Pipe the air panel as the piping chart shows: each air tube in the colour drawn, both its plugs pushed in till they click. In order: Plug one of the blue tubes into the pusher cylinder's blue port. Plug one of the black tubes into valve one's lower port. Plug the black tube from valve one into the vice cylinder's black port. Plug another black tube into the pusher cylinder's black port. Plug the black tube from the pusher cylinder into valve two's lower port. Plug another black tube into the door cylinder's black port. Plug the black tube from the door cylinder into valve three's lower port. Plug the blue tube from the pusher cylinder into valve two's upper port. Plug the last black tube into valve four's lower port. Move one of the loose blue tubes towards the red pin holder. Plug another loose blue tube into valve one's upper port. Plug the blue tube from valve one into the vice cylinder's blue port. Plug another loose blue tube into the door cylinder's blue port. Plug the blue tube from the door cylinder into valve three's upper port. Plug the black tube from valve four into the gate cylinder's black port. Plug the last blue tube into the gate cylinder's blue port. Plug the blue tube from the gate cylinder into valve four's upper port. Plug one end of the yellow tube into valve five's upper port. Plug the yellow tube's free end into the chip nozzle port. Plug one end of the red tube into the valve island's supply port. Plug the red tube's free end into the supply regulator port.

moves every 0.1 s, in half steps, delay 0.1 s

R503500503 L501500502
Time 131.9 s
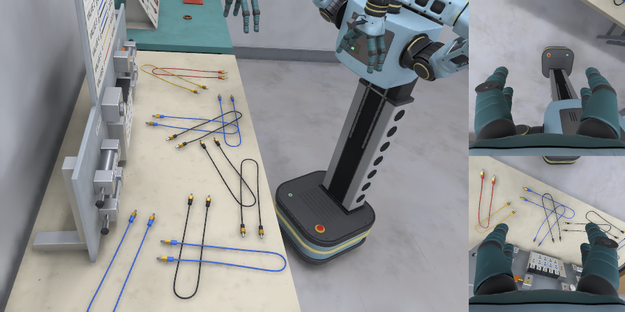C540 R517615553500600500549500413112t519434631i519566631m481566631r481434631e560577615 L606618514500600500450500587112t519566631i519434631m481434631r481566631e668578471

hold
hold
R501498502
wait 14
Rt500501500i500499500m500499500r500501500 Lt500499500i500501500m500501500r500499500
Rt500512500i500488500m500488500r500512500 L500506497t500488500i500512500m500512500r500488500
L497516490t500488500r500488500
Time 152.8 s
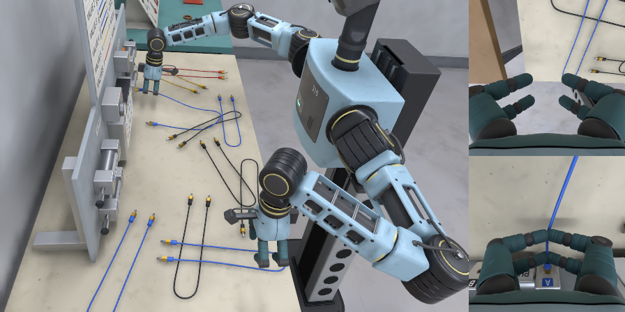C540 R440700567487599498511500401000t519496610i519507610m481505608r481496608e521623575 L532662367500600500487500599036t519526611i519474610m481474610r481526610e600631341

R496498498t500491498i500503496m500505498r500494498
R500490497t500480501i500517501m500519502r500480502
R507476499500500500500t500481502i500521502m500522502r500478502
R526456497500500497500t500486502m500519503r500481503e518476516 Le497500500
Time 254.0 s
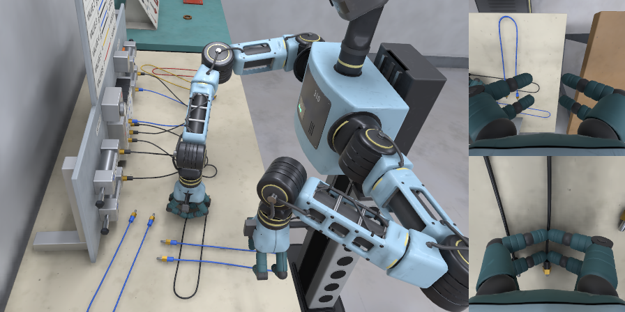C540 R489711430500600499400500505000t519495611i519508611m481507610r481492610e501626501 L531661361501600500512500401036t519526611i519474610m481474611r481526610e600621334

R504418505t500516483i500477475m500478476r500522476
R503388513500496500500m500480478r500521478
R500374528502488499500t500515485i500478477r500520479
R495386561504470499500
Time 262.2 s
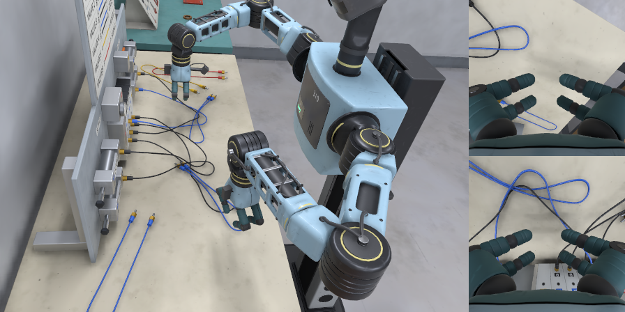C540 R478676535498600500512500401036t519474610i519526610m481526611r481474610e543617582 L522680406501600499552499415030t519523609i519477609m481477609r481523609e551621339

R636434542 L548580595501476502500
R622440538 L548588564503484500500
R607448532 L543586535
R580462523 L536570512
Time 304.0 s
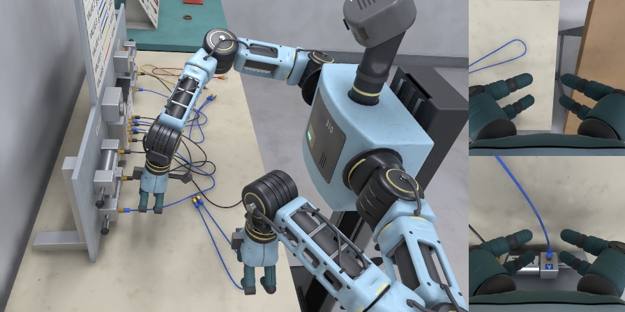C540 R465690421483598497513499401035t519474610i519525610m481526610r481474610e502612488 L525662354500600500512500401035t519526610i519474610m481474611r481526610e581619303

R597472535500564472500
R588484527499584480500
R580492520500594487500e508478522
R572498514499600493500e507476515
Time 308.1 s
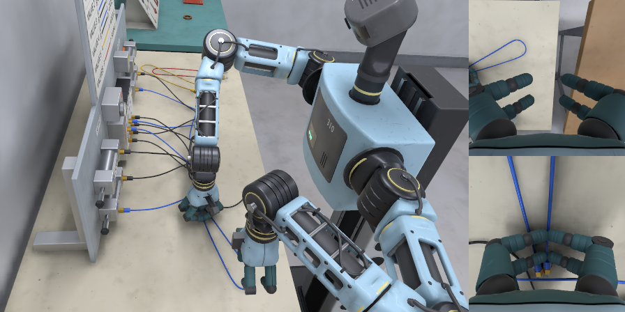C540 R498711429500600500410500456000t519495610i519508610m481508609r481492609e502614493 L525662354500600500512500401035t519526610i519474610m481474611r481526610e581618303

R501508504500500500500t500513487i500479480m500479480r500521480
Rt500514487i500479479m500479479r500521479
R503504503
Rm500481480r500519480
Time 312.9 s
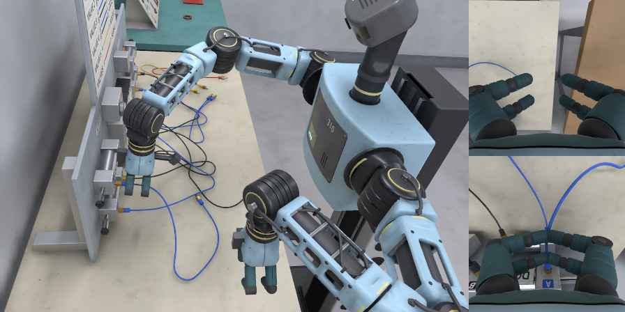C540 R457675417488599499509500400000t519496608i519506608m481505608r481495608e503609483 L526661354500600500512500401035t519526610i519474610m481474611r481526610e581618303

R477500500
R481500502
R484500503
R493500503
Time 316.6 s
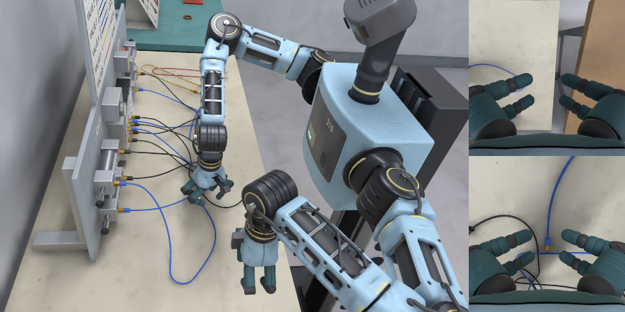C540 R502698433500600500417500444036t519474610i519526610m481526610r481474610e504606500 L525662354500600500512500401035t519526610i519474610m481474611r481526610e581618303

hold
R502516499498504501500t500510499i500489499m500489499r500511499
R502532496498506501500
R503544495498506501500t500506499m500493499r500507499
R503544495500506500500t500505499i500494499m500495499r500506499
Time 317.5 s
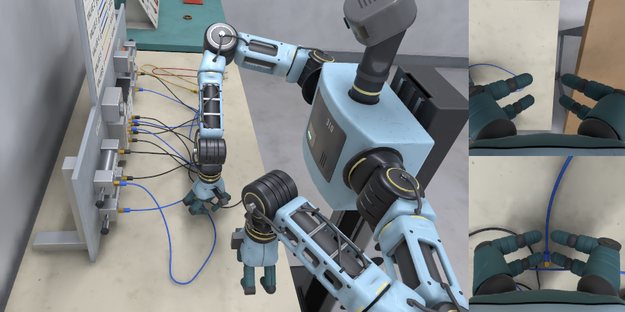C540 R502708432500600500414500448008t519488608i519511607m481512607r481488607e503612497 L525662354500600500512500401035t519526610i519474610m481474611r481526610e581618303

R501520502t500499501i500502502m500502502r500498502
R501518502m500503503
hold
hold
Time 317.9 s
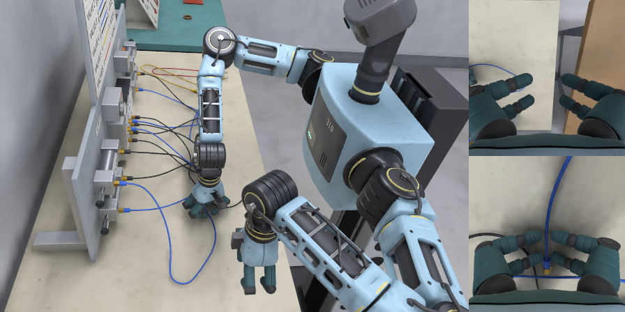C540 R502711432500600500414500449010t519487609i519513609m481513609r481487609e502614496 L525662354500600500512500401035t519526610i519474610m481474611r481526610e581618303

hold
R504504502t500505500i500495500m500495500r500505500
R504506502
hold
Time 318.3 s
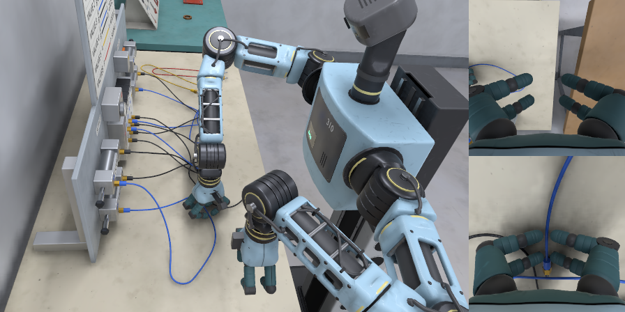C540 R502711432500600500414500449003t519491608i519510608m481510608r481490608e502614496 L525662354500600500512500401035t519526610i519474610m481474611r481526610e581618303

Rt500504501i500496501m500496501r500504501
Rt500504501i500496501m500496501r500504501
Rt500504501i500496501m500496501r500504501
Rt500505500i500495500m500497500r500505500
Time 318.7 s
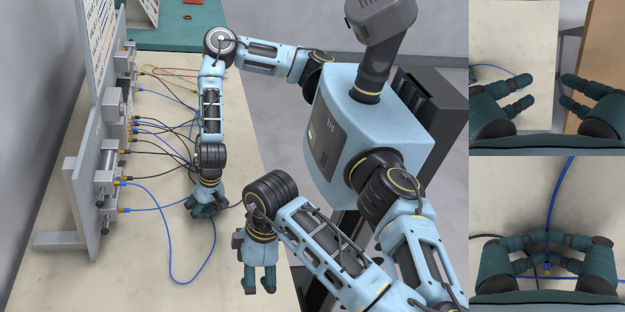C540 R502711432500600500414500449000t519494610i519507610m481508610r481492610e502614496 L525662354500600500512500401035t519526610i519474610m481474611r481526610e581618303

Rt500503498i500495497m500495497r500505497
Rt500509492i500486488m500486488r500514488
Rt500514486i500479479m500479479r500520479
Rt500515485i500478477m500479477r500521477
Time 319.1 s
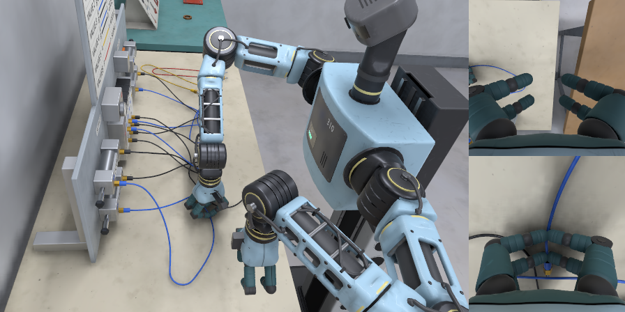C540 R502711432500600500414500449000t519495608i519506608m481505608r481495608e502614496 L525662354500600500512500401035t519526610i519474610m481474611r481526610e581618303

Rt500514487i500479479m500480479r500520479
Rr500519480
Rm500481480
hold
R501502502
R501496502502500499500
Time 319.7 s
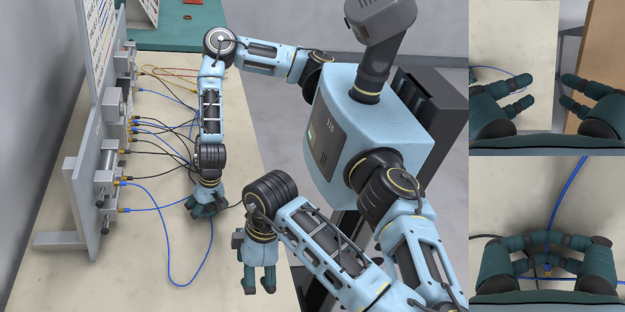C540 R502711432500600500414500449000t519495608i519506608m481505608r481495608e502614496 L525662354500600500512500401035t519526610i519474610m481474611r481526610e581618303

R504492499
R508486494
R513470484e501482489
R517448476e503470488
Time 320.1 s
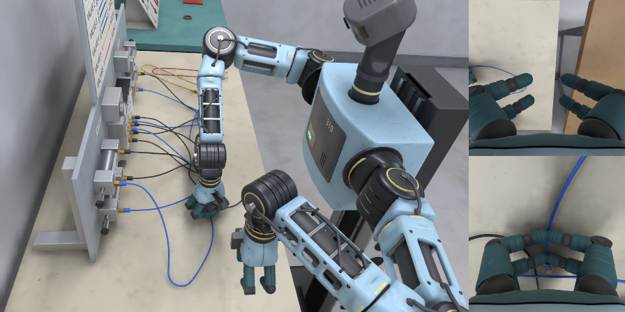C540 R503709431501600500414501449000t519495608i519506608m481505608r481495608e502613495 L525662354500600500512500401035t519526610i519474610m481474611r481526610e581618303

R515416477500498500500e507452497
R510386490500496500500e514440517
R497378525500488500500e522438549
R483392568503476500500
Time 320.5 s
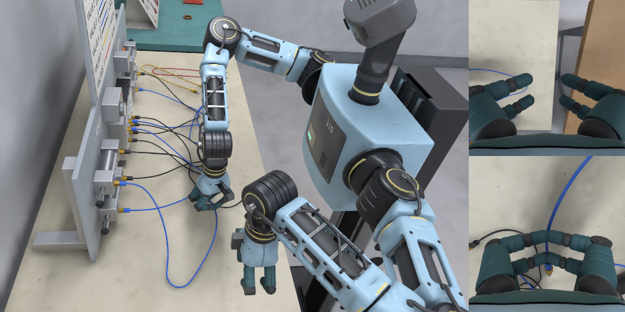C540 R504692429500600500415500447000t519495608i519506608m481505608r481495608e504603498 L525662353500600500512500401035t519526610i519474610m481474611r481526610e581618303

R473424607504462502500
R466456630504452502500
R463480642505448503500e555502623
R461490644505446503500e564508618
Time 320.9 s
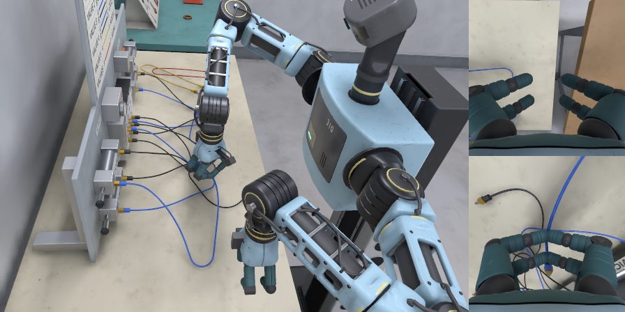C540 R498682448498600501432499427000t519495608i519506608m481505608r481495608e512600518 L525662354500600500512500401035t519526610i519474610m481474611r481526610e581618303

R463494645507446505500
R463496645505446503500
R464496647507446505500e589554608
R461496647505446506500
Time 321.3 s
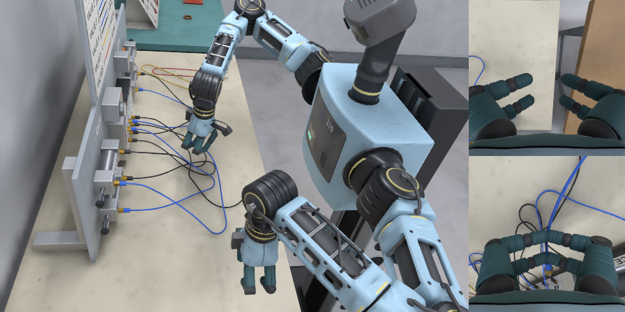C540 R491681473495600501458499409000t519495608i519506608m481505608r481495608e526605539 L525661354500600500512500401035t519526610i519474610m481474611r481526610e581618303

R461496647505446506500
R462496648505448506500
R457496645505448506500
R449498641504448505500
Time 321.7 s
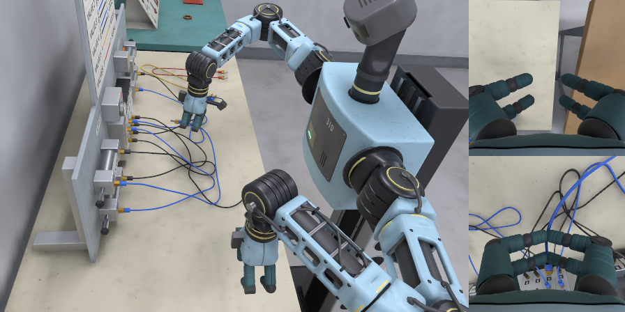C540 R484680497491600500489499401000t519495608i519506608m481505608r481495608e543614551 L525661354500600500512500401035t519526610i519474610m481474611r481526610e581618303

R426506618504456505500
R397516580503468503500
R383528540503482503500
R385536510
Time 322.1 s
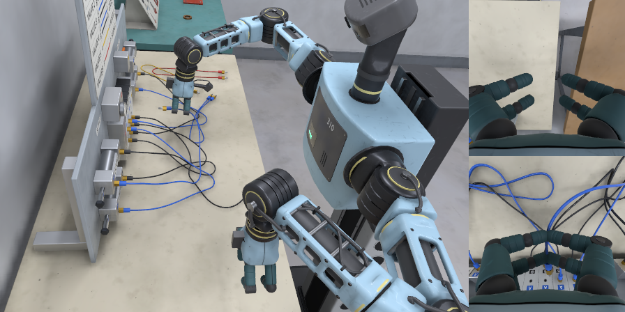C540 R468682513490599498511499401000t519495608i519506608m481505608r481495608e540615550 L525661354500600500512500401035t519526610i519474610m481474611r481526610e581618303

R411540497
R441534496
R469524499
hold
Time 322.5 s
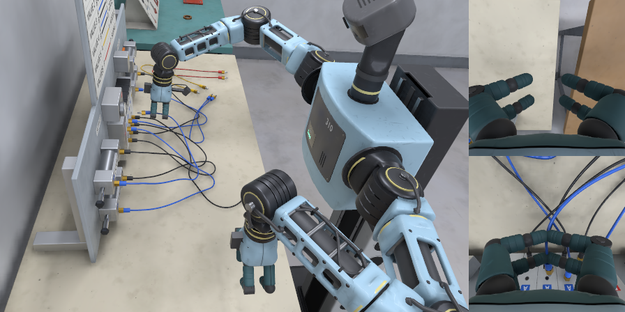C540 R455688512490599498512499401000t519495608i519506608m481505608r481495608e529614543 L525662354500600500512500401035t519526610i519474610m481474611r481526610e581618303

hold
R500502500
hold
hold
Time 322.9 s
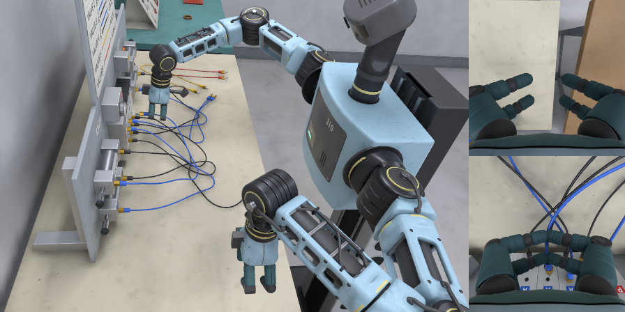C540 R455689512489599498512500401000t519495608i519506608m481505608r481495608e529614543 L525661354500600500512500401035t519526610i519474610m481474611r481526610e581618303

hold
R503498500
R504498499
R503498497
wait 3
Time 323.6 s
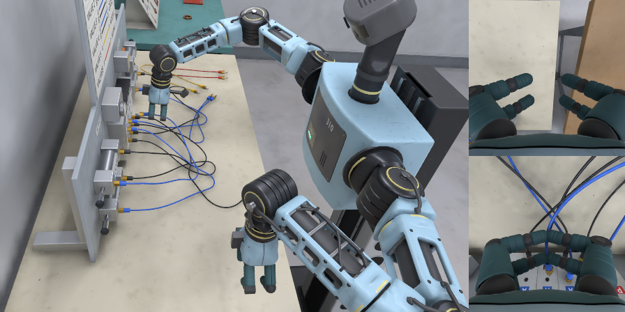C540 R455689512489599499512500401000t519495608i519506608m481505608r481495608e529614543 L525661354500600500512500401035t519526610i519474610m481474611r481526610e581618303

R494500502501502502500
R488500504500504503500
R483500504
R481500502
R482498499
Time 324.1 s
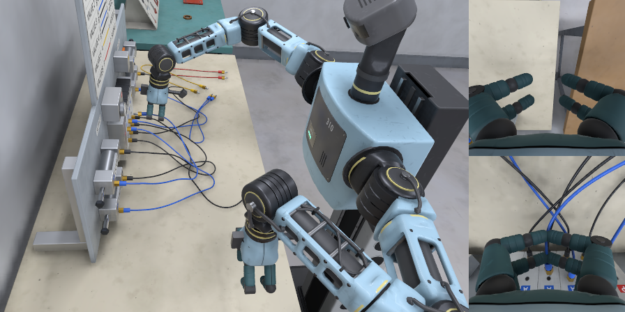C540 R453689513488599499510500401000t519495608i519506608m481505608r481495608e528614542 L525661354500600500512500401035t519526610i519474610m481474611r481526610e581618303

R482498497
R483498495
R487498493
R491498495501500502500
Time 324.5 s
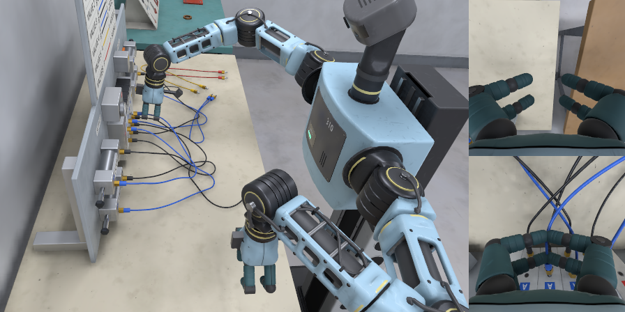C540 R449689512488599499510500400000t519495608i519506608m481505608r481495608e525614540 L525661354500600500512500401035t519526610i519474610m481474611r481526610e581618303

hold
hold
hold
R490498498
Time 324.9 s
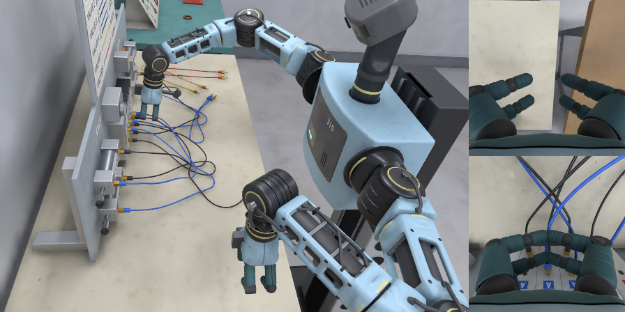C540 R448689512487599499510500400000t519495608i519506608m481505608r481495608e524614539 L525661354500600500512500401035t519526610i519474610m481474611r481526610e581618303

R483498498500502500500
R479498496
R476498496e481494479
R476498496
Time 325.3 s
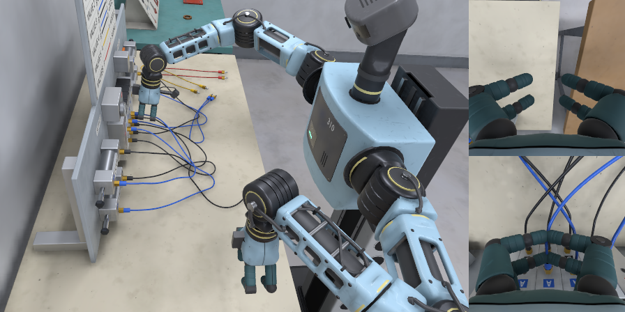C540 R446689512487599499509500400000t519495608i519506608m481505608r481495608e522614537 L526661354500600500512500401035t519526610i519474610m481474611r481526610e580618303

R478500498
hold
hold
R492500499
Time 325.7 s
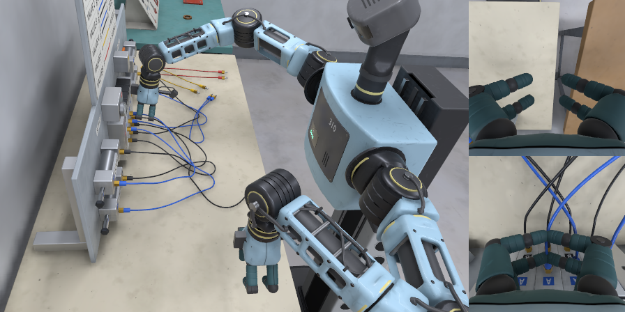C540 R446689511487599499509500400000t519495608i519506608m481505608r481495608e521614536 L526661354500600500512500401035t519526610i519474610m481474611r481526610e580618303

R503500500
R511500501
R517500502
hold
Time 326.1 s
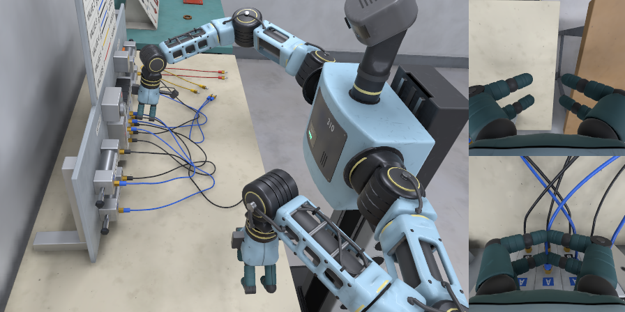C540 R446689511487599499509500400000t519495608i519506608m481505608r481495608e523614538 L525662354500600500512500401035t519526610i519474610m481474611r481526610e580618303

hold
R508498501
hold
hold
R504498499i500480480m500481481 L498502507510500502500t500496499i500504499m500503499r500496499
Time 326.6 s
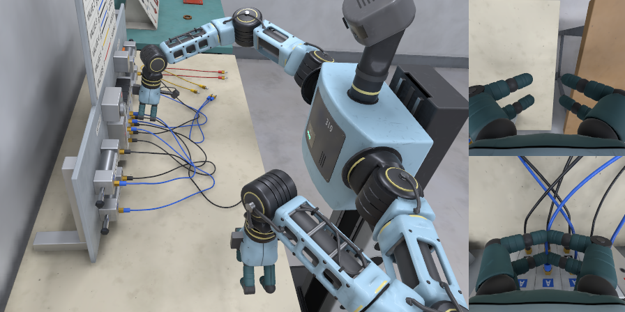C540 R447689511487599499509500400000t519495608i519506608m481505608r481495608e523614539 L525662354500600500512500401035t519526610i519474610m481474611r481526610e581618303

R502496499t500506493i500488488m500489488r500511488 L490504516518500503500
R504488499t500492500i500505499m500506499r500494499 L473512534525500506500i500504499m500503499
R511478501t500484502i500519502m500519502r500481502 L459518551526500507500t500497500i500504500m500503499r500496499
R528460500499500498500t500480503i500522503m500522503r500478503 L439526572526498510500t500498499i500503499m500504498r500497498
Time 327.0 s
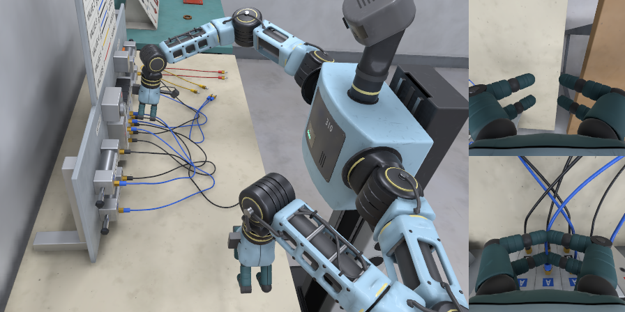C540 R447688511488599499509500400000t519491607i519507607m481508608r481492607e524613539 L522663358498599510512510401028t519522609i519478609m481477610r481523610e579619303

R551446500499500493500i500517502 L429530588527498512500t500494496i500509495m500510494r500490494
R583444495500500487500t500493501i500507501m500508501r500492501 L420532598527498514500t500498499i500503499m500503499r500497499
R610450494501498482500m500502500r500498500 L418534602528498513500t500495498i500508496m500507497r500492497
R631454497501500482500e573502546 L418536602527498514500t500502502i500496503m500497503r500504503
